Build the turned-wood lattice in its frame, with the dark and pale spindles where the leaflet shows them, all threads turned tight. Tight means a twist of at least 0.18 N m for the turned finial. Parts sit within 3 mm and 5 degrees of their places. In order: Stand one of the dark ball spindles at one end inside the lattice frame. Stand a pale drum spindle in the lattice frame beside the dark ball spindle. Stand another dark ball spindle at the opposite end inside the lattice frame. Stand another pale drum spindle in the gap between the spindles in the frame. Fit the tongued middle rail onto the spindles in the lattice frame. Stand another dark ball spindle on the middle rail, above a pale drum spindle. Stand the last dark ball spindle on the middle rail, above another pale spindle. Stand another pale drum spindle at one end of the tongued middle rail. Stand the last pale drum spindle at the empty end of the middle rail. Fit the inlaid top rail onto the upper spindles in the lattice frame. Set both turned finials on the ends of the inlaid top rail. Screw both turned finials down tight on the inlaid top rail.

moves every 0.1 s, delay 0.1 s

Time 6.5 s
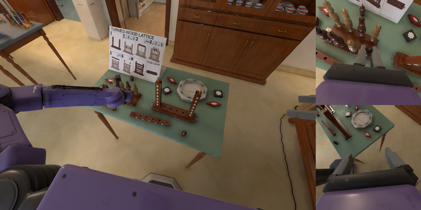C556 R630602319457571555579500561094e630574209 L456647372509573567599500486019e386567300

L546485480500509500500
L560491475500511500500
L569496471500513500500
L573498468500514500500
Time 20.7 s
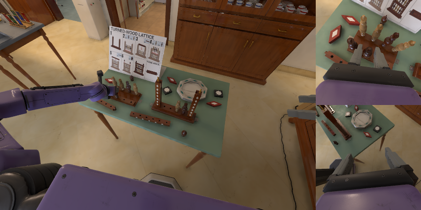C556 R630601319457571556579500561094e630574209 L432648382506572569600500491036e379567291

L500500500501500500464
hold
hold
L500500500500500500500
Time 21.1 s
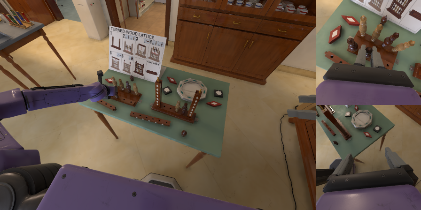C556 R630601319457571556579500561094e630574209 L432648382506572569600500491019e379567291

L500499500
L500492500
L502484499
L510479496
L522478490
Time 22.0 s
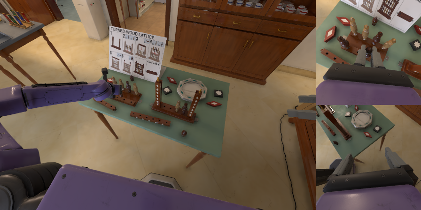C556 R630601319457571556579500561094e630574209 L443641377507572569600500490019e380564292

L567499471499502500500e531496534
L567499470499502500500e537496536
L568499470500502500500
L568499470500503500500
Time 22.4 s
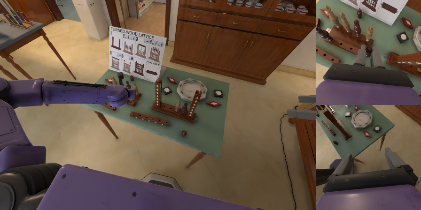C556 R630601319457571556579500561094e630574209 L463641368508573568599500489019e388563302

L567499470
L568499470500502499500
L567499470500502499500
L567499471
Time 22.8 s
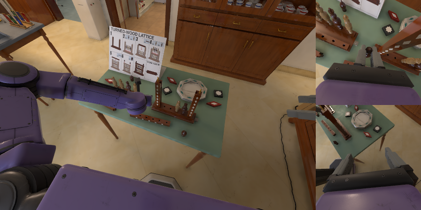C556 R630602319457571555579500561094e630574209 L482640360509572568599500487019e403561313

L563500476500502500500
L557500485499502500500
L543502501
L529503517
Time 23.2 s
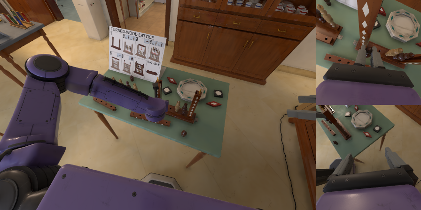C556 R630602319457571556579500561094e630574209 L503641352511573568599500485019e421561320

L515504526500501499500
L507504527
L502502520
hold
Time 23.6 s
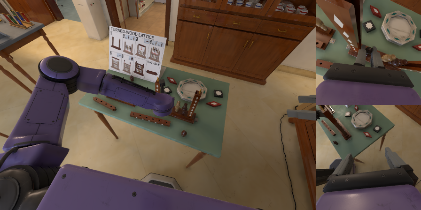C556 R630602319457571556579500561094e630574209 L509642359511573568599499484019e428564321

L500500505
hold
hold
hold
L499503500500500501500
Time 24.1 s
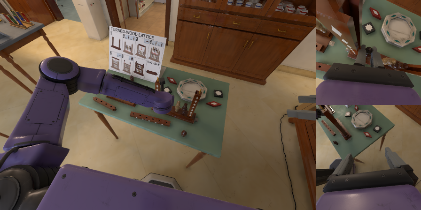C556 R630602319457571556579500561094e630574209 L509642361512573568599499484019e427564321

L499506500
L500510500
L500512500
L500510500
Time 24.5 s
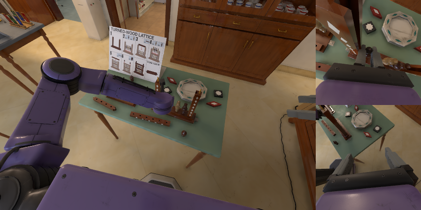C556 R630602319457571556579500561094e630574209 L509644362511573568599500484019e428565322

hold
hold
hold
L500501499500500500510
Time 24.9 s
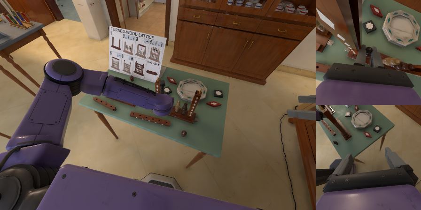C556 R630602319457571556579500561094e630574209 L509646362511572568599500484019e429566322

L500501500500500500505
L497500499
L497495493
L496490484
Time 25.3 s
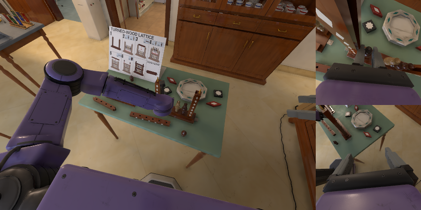C556 R630602319457571556579500561094e630574209 L509646361511573568599500483024e429566322

L491484475
L482480470
L464483478
L446488492500500500512
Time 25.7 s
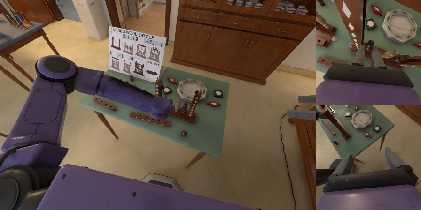C556 R630602319457571556579500561094e630574209 L505641354512572568599500483024e426563321

L434494508501500500500
L430497521
L432498532
L437499542501500500500
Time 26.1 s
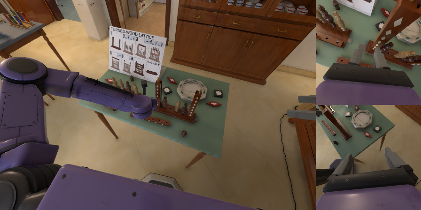C556 R630602319457571556579500561094e630574209 L489639355512572569599500483036e409560315

L444499551
L450499557501500500500
L458503556
L466507552501500500500
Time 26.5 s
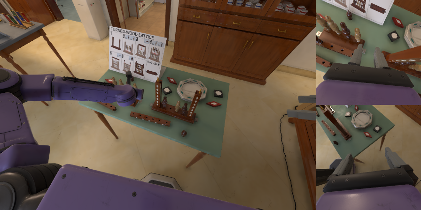C556 R630602319457571556579500561094e630574209 L470639372512571569599500483036e394561307

L478515543
L489521535
L497525527
L501524520
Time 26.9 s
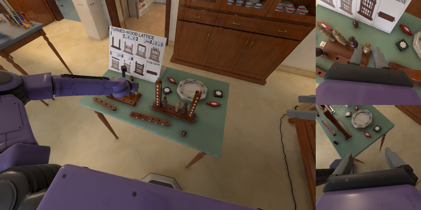C556 R630602319457571556579500561094e630574209 L463643385512571569599500483036e394563307

L502518513
hold
hold
hold
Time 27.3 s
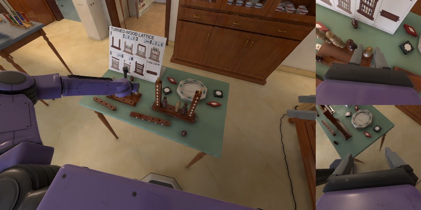C556 R630602319457571556579500561094e630574209 L463649390512571570599500483036e397566310

hold
hold
L500500500500500500464
hold
hold
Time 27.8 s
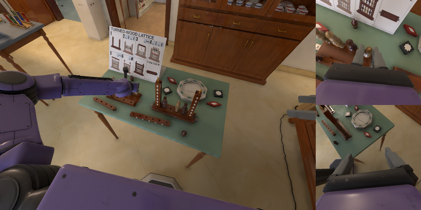C556 R630602319457571556579500561094e630574209 L463649390512571570599500483019e398567310

hold
L500495500
L500486500
L505479493500501500500
L514477482500503500500
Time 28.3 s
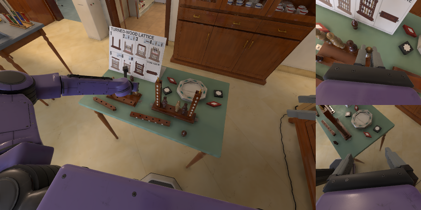C556 R630602319457571555579500561094e630574209 L463647390512571570599500483019e397566310

L525481467500506500500
L536488453500509500500
L543494443500511500500
L547497438500512500500
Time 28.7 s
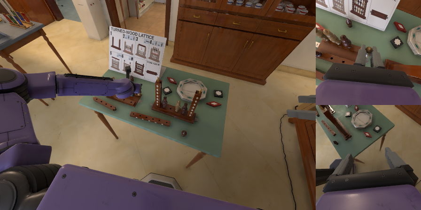C556 R630602319457571556579500561094e630574209 L471641380516571569597500477019e396563308

L549499436500512500500
L550499436500512500500
L553499441500512500500
L560499449499512500500
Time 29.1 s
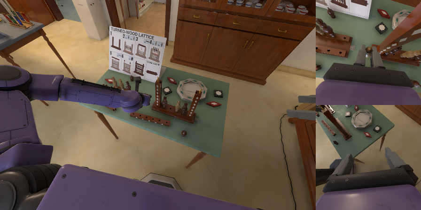C556 R630602319457571555579500561094e630574209 L485641360525571566594501465019e398562310

L565499463499512500500
L567500478499512500500
L561501496500510500500
L551502511
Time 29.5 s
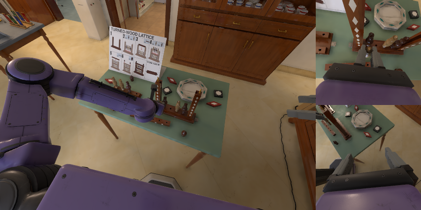C556 R630602319457571556579500561094e630574209 L505641349532571562588501453019e411561317

L538503521
L527504526
L517503523
hold
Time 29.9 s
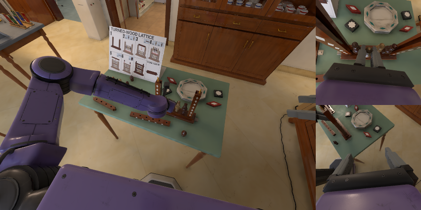C556 R630602319457571556579500561094e630574209 L517642355535571561586501450019e423563320

hold
L501500503
L500500501
hold
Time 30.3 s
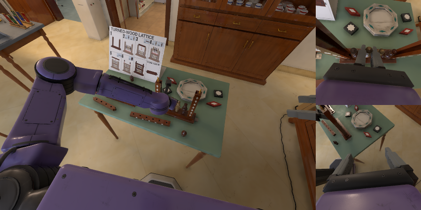C556 R630602319457571556579500561094e630574209 L518642357535571561586501450019e425564321

hold
L499503500
L499506500
L499510500
L500512500
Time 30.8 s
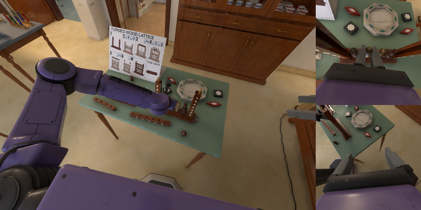C556 R630602319457571556579500561094e630574209 L518643358535571561586501450019e425564321

L500510500
hold
hold
hold
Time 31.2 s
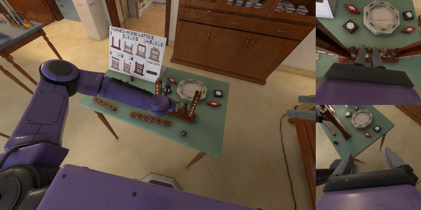C556 R630602319457571556579500561094e630574209 L518646358535571561586501450019e426566321

L500500500500500500510
L500500500500500500508
L499499499
L496495494
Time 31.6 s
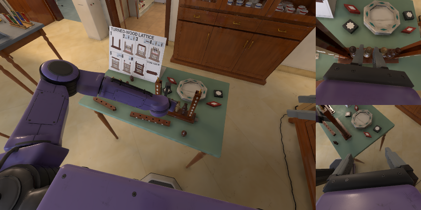C556 R630602319457571556579500561094e630574209 L518646358535571561586501450027e426567321

L491490486
L483485478500499500500
L474482474499497500500
L462486482498491499500
